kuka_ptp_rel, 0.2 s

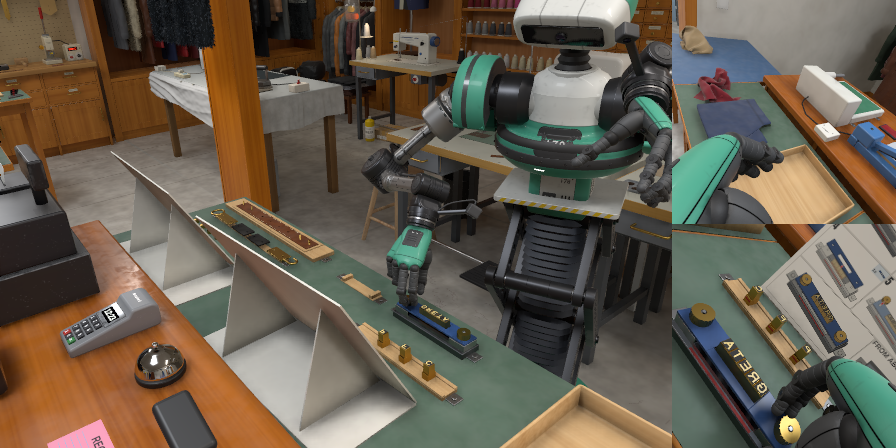R joints 21 47 -33 125 23 -79 48, 454 -179 891, 1 0 -100, 100 0 1, 31, tips 17 26 124, 23 69 125, 7 75 126, -10 40 66, -21 39 60. L joints 87 53 -57 125 -136 96 -49, 529 150 1225, 62 -47 -63, -58 -81 4, 96, tips 15 12 123, 21 -106 124, 4 -106 125, -13 -107 122, -28 -104 102. Torso joints 291. Camera 1339 212 1499, -76 -50 -42, -53 85 -5

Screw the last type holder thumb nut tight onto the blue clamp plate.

R: PTP_REL {A1 -1.21, A2 3.70, A3 2.88, A4 -1.59, A5 5.62, A6 5.27, A7 -5.01}
R: GRIP(29.4)
R: SET_thumb({thumb_x -1.8, thumb_y -2.4, thumb_z 0.6})
L: PTP_REL {A1 0.00, A2 -0.06, A3 -0.03, A4 -0.08, A5 -0.03, A6 -0.02, A7 -0.02}
